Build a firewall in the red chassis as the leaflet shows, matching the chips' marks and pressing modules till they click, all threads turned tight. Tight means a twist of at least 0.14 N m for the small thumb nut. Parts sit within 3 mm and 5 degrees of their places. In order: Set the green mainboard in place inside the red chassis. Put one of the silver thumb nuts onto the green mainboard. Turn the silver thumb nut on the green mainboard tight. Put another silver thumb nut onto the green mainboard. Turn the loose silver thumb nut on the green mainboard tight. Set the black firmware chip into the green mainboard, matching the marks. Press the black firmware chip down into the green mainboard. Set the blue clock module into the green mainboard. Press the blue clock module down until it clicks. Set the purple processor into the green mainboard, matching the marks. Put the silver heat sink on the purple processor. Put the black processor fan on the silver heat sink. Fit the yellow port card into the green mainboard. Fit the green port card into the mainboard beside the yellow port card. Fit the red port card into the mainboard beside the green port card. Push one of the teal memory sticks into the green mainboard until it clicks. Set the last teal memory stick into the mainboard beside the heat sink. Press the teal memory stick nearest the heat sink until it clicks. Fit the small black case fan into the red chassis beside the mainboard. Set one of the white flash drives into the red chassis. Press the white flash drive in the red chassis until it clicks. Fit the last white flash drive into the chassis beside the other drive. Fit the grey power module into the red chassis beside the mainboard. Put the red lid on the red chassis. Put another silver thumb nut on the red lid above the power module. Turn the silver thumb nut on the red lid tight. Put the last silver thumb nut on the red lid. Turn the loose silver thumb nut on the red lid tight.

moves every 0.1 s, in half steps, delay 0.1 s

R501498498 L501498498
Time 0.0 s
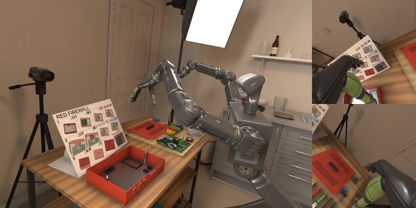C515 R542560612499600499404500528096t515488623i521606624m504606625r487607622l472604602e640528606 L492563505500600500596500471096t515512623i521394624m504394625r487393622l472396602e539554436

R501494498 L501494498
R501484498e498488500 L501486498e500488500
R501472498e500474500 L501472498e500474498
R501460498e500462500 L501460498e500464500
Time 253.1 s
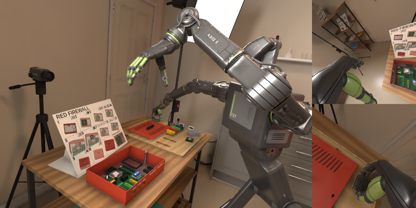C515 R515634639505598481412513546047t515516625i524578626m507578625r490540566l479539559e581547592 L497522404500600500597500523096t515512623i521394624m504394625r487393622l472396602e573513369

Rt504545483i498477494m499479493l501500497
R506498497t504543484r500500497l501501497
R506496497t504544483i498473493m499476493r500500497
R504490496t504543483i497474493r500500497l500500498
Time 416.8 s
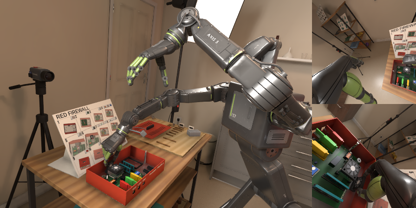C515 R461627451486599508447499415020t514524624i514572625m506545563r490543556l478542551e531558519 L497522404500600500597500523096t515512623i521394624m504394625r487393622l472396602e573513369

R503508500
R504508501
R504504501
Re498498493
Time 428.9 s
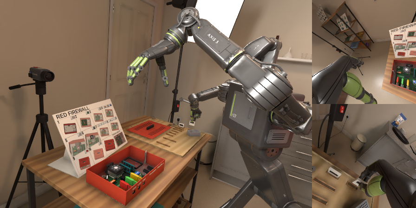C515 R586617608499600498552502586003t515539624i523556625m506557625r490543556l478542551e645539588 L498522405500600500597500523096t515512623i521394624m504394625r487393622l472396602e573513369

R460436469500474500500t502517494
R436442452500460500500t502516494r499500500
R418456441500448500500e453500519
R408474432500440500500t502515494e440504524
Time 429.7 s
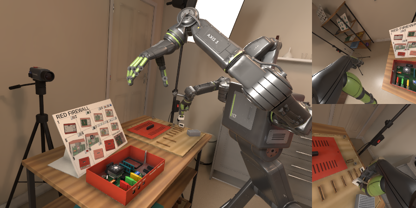C515 R555603585500600499484501599003t515539624i524556625m505557625r490543556l478542550e623538596 L497522405500600500597500523096t515512623i521394624m504394625r487393622l472396602e573513369

R417498416500434503500
R420498410500434503500
R424498408500434503500
R431498404500434503500
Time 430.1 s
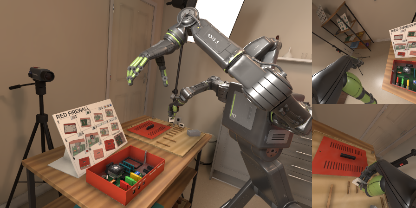C515 R536603566499600500438500579003t515539624i524556625m505557625r490543556l478542550e606539597 L497522404500600500597500523096t515512623i521394624m504394625r487393622l472396602e573513369

R436496401500436503500
R443496396500436503500
R450498395500436503500
R457498390500436503500
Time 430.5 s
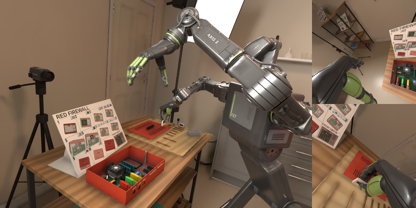C515 R522603544498600500409498540003t515539624i524556625m505557625r490543556l478542550e589542595 L497522404500600500597500523096t515512623i521394624m504394625r487393622l472396602e573513369

R463496387499436501500
R470496385497436503500
R477496384497438503500e426506468
R484498382499440501500e423502462
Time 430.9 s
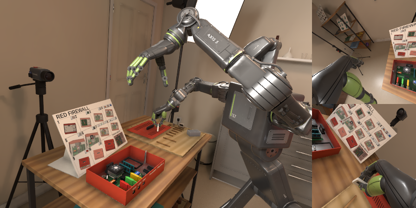C515 R514603519497600499400497493003t515539624i524556625m505557625r490543556l478542550e573545589 L497522404500600500597500523096t515512623i521394624m504394625r487393622l472396602e573513369

R486496382499440501500e425502458
R491498380497442503500e424506447
R493498380497444503500e425504442
R498502381499444501500
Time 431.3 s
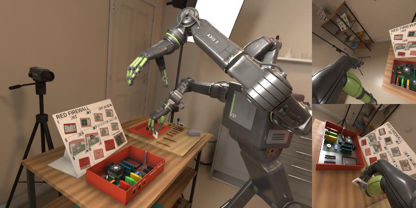C515 R511603493497600497413496450003t515539624i524556625m505557625r490543556l478542550e556545578 L497522404500600500597500523096t515512623i521394624m504394625r487393622l472396602e573513369

R499508383499446501500
R501522390497452500500
R503544405497458500500
R503562435499472501500
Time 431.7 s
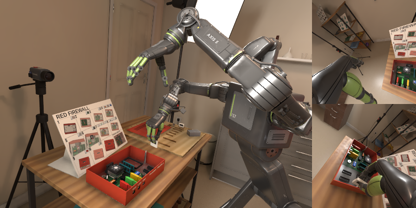C515 R510607468498600495439496421003t515539624i524556625m505557625r490543556l478542550e543549562 L497522404500600500597500523096t515512623i521394624m504394625r487393622l472396602e573513369

R502574472499488501500e485532470
R503574497
R503562506
R503540503
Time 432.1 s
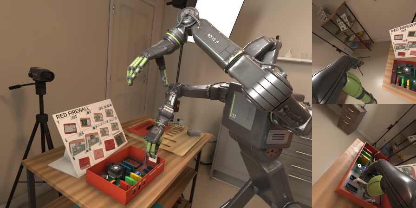C515 R510622462498600495446495416003t515539624i524556625m505557625r490543556l478542550e541556557 L497522404500600500597500523096t515512623i521394624m504394625r487393622l472396602e573513369

R503518500
hold
hold
hold
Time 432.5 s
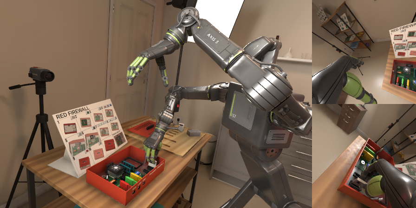C515 R511626462498600495446495416003t515539624i524556625m505557625r490543556l478542550e541557557 L497522404500600500597500523096t515512623i521394624m504394625r487393622l472396602e573513369

hold
hold
R501496501
hold
hold
R503498500
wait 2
R503502500
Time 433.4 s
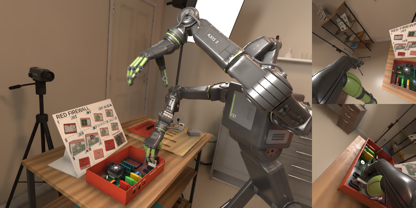C515 R510626463498600495446495416003t515539624i524556625m505557625r490543556l478542550e541557557 L497522404500600500597500523096t515512623i521394624m504394625r487393622l472396602e573513369

R504506498500498503500
R504506498
R503506500500500500500
R501504501
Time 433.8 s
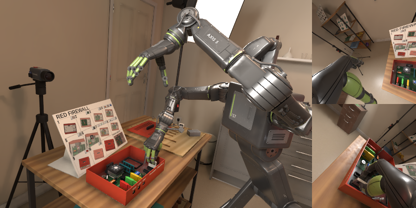C515 R511627463497600495447494416003t515539624i524556625m505557625r490543556l478542550e541558557 L497522404500600500597500523096t515512623i521394624m504394625r487393622l472396602e573513369

R503504500
R503504500
R501504499
hold
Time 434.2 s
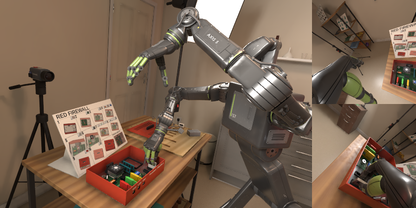C515 R511629463498600495446494416003t515538624i523556625m505557625r490543556l478542550e541559557 L497522404500600500597500523096t515512623i521394624m504394625r487393622l472396602e573513369

hold
hold
R503500500t503524490i498487495m500488494r500500501l500500501
Rt505533483i496482492m500483491
Rt505534482m499483490
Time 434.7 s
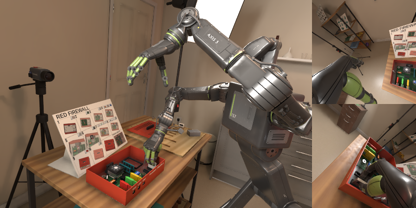C515 R511629463498600495446494416003t515539624i524556625m506557625r490543556l478542551e541559557 L497522404500600500597500523096t515512623i521394624m504394625r487393622l472396602e573513369

Rt505535481i497481491m500482490r500500499
R500502503
R501508501m498483491
R501512501
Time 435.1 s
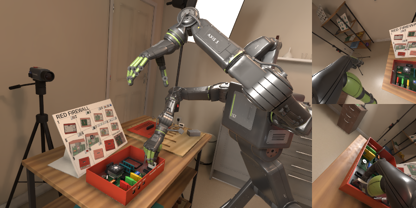C515 R511629462498600495447494416002t514539624i518555624m507555624r490543556l478542551e542559557 L498522404500600500597500523096t515512623i521394624m504394625r487393622l472396602e573513369

R500516503
R499520504
R499524504
R497524506
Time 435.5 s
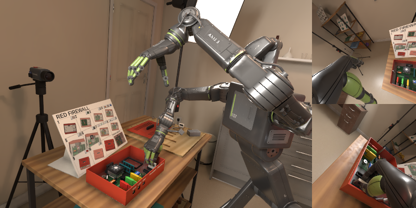C515 R511630462497600494447493415001t512539624i517555624m501555624r490543556l478542551e542560556 L498522404500600500597500523096t515512623i521394624m504394625r487393622l472396602e573513369

R499524504
R500520506
hold
R499516507
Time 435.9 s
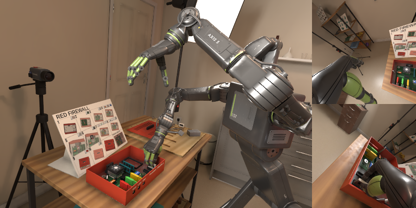C515 R511631462498600494447494415001t511539624i517555624m501555624r490543556l478542551e541561556 L498522404500600500597500523096t515512623i521394624m504394625r487393622l472396602e573513369

R499510507
R499504507
R499502507
R499500507
hold
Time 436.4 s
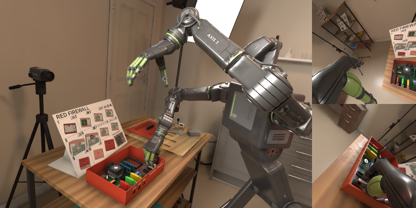C515 R511631462498600495447495415002t512539624i517555624m501555624r490543556l478542551e541560556 L497522404500600500597500523096t515512623i521394624m504394625r487393622l472396602e573513369

hold
R499498507
R499496507
R497496506
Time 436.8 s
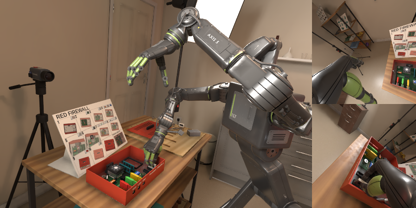C515 R511631462498600495447495415002t512539624i516556624m501555625r490543556l478542551e541560556 L497522404500600500597500523096t515512623i521394624m504394625r487393622l472396602e573513369

R497494506
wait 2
R497484506t507533483i504483493m504485492r500501500l501500499
R497474506t506528487i504486495m504488494
R500472503497498506500t505524489i502488495m503489494
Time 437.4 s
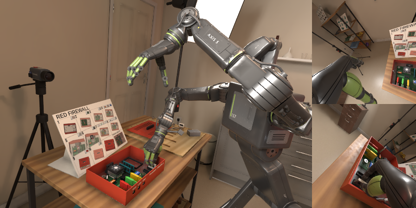C515 R511630463498600496447495416002t514539624i522556625m505556625r490543556l478542551e542559557 L497522404500600500597500523096t515512623i521394624m504394625r487393622l472396602e573513369

R503476500496496507500t502521491m499489494
Rt502520492i498490496m499490495
R501498499500498500500t502518493m499491495
Rt502518493i500491497m500492496
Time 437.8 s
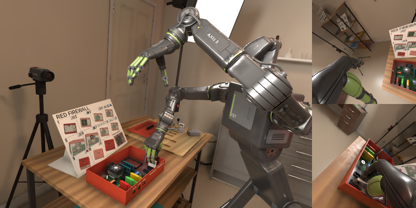C515 R511627463495600494448492415003t514538624i522556625m506556625r490543556l478542550e542558558 L498521405500600500597500523096t515512623i521394624m504394625r487393622l472396602e573513369

R501498499t502517494
Ri499492497
Rt503516494m499492496
R503498500500502500500
